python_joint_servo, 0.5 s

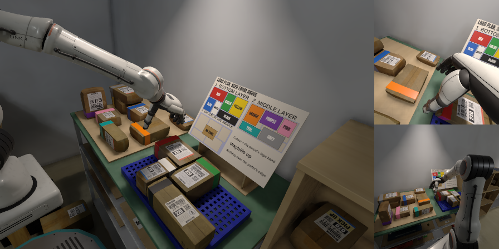R joints 30 10 108 34 49 -58, 621 -149 162, 4 34 -94, 99 -13 -1, 128, tips 21 -9 177, 30 141 178, 5 141 178, -18 142 173, -40 141 149. Torso joints 476. Base. Camera 67 -735 625, 68 53 -51, 65 -76 8
arm.servo_j([0.522, 0.170, 1.888, 0.589, 0.848, -1.019])
arm.gripper.move(0.128)
arm.move_thumb(0.021, -0.009, 0.177)
arm.move_index(0.030, 0.141, 0.178)
arm.move_middle(0.005, 0.141, 0.178)
arm.move_ring(-0.018, 0.142, 0.173)
arm.move_little(-0.040, 0.141, 0.149)
torso.move(0.476)
base.move(0.000, 0.000, 0.000)

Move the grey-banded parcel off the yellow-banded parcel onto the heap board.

arm.servo_j([0.260, 0.120, 1.917, 0.501, 0.677, -0.687])
arm.move_middle(0.005, 0.140, 0.178)
arm.move_little(-0.040, 0.142, 0.149)
